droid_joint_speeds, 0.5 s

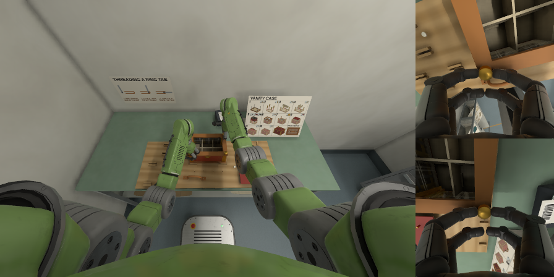R joints -9 38 8 48 138 115 146, 633 -123 132, 1 -7 -100, 100 8 0, 18, tips 19 -17 131, 18 17 131, -18 9 127, -18 -9 127. L joints -12 -3 37 72 125 141 -150, 475 116 131, -7 2 -100, -30 -95 0, 18, tips 19 17 131, 18 -16 131, -18 -8 127, -18 9 128. Torso joints 838. Base. Head 0 56. Camera 106 1 873, 56 0 -83, 0 -100 0

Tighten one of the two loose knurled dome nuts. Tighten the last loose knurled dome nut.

[0.00, -0.01, 0.00, 0.01, 0.00, 0.01, 0.09, 0.97, 0.000, -0.004, 0.002, 0.000, 0.007, 0.005, 0.000, 0.002, 0.002, 0.000, -0.002, 0.000, 0.00, 0.00, 0.01, -0.01, 0.01, -0.01, -0.08, 0.98, 0.001, 0.004, 0.001, 0.000, -0.011, 0.006, 0.000, -0.003, 0.001, 0.000, 0.002, 0.000, 0.000, 0.000, 0.000, 0.000, 0.00, 0.00]
